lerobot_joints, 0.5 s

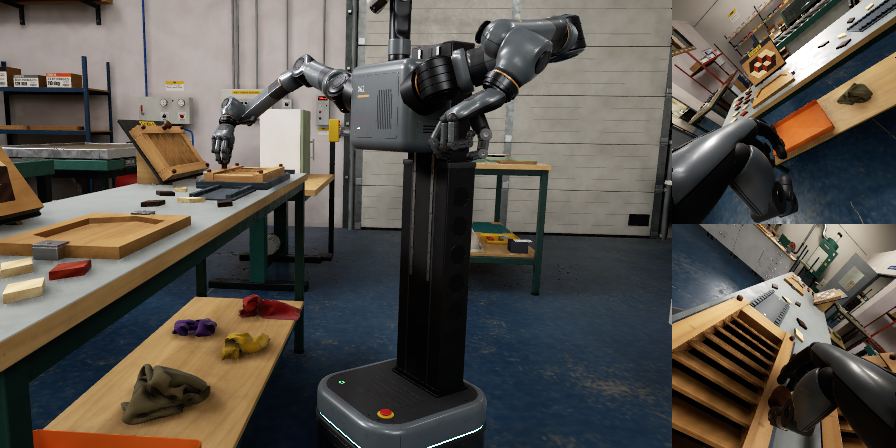R joints 42 115 -102 64 3 75 54, 319 -677 935, 4 0 -100, 67 75 3, 32, tips 17 23 124, 26 71 124, 6 71 124, -13 40 66. L joints 84 147 -97 118 133 -54 -51, 321 547 996, 1 0 -100, -91 42 -1, 12, tips 18 -27 107, 26 -66 109, 6 -44 75, -13 -40 67. Torso joints 618. Base. Camera 1056 1316 1051, -51 -84 -17, -85 52 2
{"right_j1.pos": 41.8, "right_j2.pos": 114.8, "right_j3.pos": -101.6, "right_j4.pos": 63.8, "right_j5.pos": 2.6, "right_j6.pos": 75.2, "right_j7.pos": 54.2, "right_grip.pos": 33, "right_thumb_x.pos": 17.0, "right_thumb_y.pos": 22.9, "right_thumb_z.pos": 123.5, "right_index_x.pos": 25.7, "right_index_y.pos": 71.1, "right_index_z.pos": 124.4, "right_middle_x.pos": 5.6, "right_middle_y.pos": 71.5, "right_middle_z.pos": 124.4, "right_ring_x.pos": -13.1, "right_ring_y.pos": 40.3, "right_ring_z.pos": 66.5, "left_j1.pos": 83.7, "left_j2.pos": 146.6, "left_j3.pos": -97.5, "left_j4.pos": 118.3, "left_j5.pos": 133.1, "left_j6.pos": -54.0, "left_j7.pos": -50.8, "left_grip.pos": 12, "left_thumb_x.pos": 17.7, "left_thumb_y.pos": -26.8, "left_thumb_z.pos": 107.2, "left_index_x.pos": 25.7, "left_index_y.pos": -66.3, "left_index_z.pos": 108.7, "left_middle_x.pos": 5.6, "left_middle_y.pos": -43.5, "left_middle_z.pos": 74.6, "left_ring_x.pos": -13.1, "left_ring_y.pos": -40.4, "left_ring_z.pos": 66.6, "t1.pos": 617.8, "forward.pos": 0.0, "left.pos": 0.0, "turn_left.pos": 0.0}

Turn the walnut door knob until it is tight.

{"right_j1.pos": 48.9, "right_j2.pos": 92.1, "right_j3.pos": -97.7, "right_j4.pos": 27.5, "right_j5.pos": -30.4, "right_j6.pos": 112.5, "right_j7.pos": 13.3, "right_grip.pos": 33, "right_thumb_x.pos": 16.8, "right_thumb_y.pos": 22.2, "right_thumb_z.pos": 123.4, "right_index_x.pos": 26.2, "right_index_y.pos": 71.1, "right_index_z.pos": 124.4, "right_middle_x.pos": 5.6, "right_middle_y.pos": 71.3, "right_middle_z.pos": 124.3, "right_ring_x.pos": -13.3, "right_ring_y.pos": 40.3, "right_ring_z.pos": 66.6, "left_j1.pos": 83.7, "left_j2.pos": 146.6, "left_j3.pos": -97.5, "left_j4.pos": 118.3, "left_j5.pos": 133.1, "left_j6.pos": -54.0, "left_j7.pos": -50.8, "left_grip.pos": 12, "left_thumb_x.pos": 17.7, "left_thumb_y.pos": -26.7, "left_thumb_z.pos": 107.2, "left_index_x.pos": 26.1, "left_index_y.pos": -66.2, "left_index_z.pos": 108.7, "left_middle_x.pos": 5.6, "left_middle_y.pos": -43.3, "left_middle_z.pos": 74.4, "left_ring_x.pos": -13.2, "left_ring_y.pos": -40.4, "left_ring_z.pos": 66.7, "t1.pos": 617.8, "forward.pos": 0.0, "left.pos": 0.0, "turn_left.pos": 0.0}
